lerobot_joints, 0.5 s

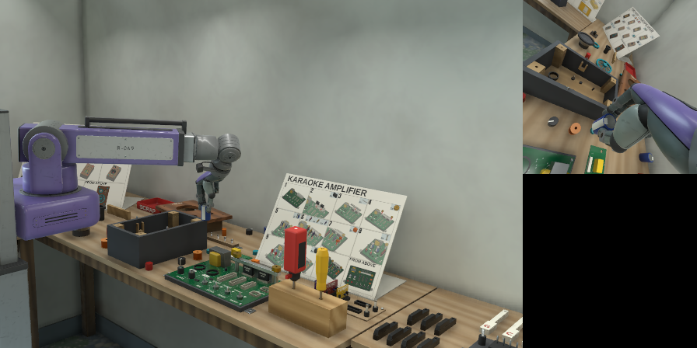R joints 34 88 12 35 -101 -108, 469 -162 170, 0 0 -100, 23 97 0, 22, tips 15 27 122, 23 63 123, 6 64 122, -8 28 64, -17 31 56. Torso joints 690. Base. Camera -685 -1486 646, 71 67 -21, 69 -72 3
{"j1.pos": 33.9, "j2.pos": 87.7, "j3.pos": 11.8, "j4.pos": 35.1, "j5.pos": -100.6, "j6.pos": -108.3, "grip.pos": 23, "thumb_x.pos": 15.1, "thumb_y.pos": 26.8, "thumb_z.pos": 121.8, "index_x.pos": 23.5, "index_y.pos": 62.9, "index_z.pos": 122.9, "middle_x.pos": 6.0, "middle_y.pos": 64.0, "middle_z.pos": 122.4, "ring_x.pos": -7.5, "ring_y.pos": 28.2, "ring_z.pos": 64.3, "little_x.pos": -16.6, "little_y.pos": 31.2, "little_z.pos": 56.4, "t1.pos": 689.9, "forward.pos": 0.0, "left.pos": 0.0, "turn_left.pos": 0.0}

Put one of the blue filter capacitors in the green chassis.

{"j1.pos": 49.8, "j2.pos": 84.5, "j3.pos": 16.6, "j4.pos": 33.2, "j5.pos": -100.7, "j6.pos": -114.0, "grip.pos": 7, "thumb_x.pos": 18.0, "thumb_y.pos": 53.3, "thumb_z.pos": 111.8, "index_x.pos": 22.1, "index_y.pos": 49.5, "index_z.pos": 118.9, "middle_x.pos": 5.2, "middle_y.pos": 51.8, "middle_z.pos": 117.6, "ring_x.pos": -7.7, "ring_y.pos": 28.1, "ring_z.pos": 63.5, "little_x.pos": -16.0, "little_y.pos": 31.4, "little_z.pos": 56.7, "t1.pos": 689.9, "forward.pos": 0.0, "left.pos": 0.0, "turn_left.pos": 0.0}
